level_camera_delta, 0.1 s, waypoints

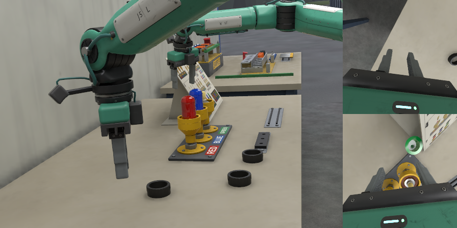R 22 259 1571, -6 98 16, 78 -6 63, 70. L -109 260 729, 0 100 -1, -9 1 100, 34. Base. Camera 442, -2 23 97, 100 8 0

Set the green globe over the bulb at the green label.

R502508506504510502500 L500500500 B500500500
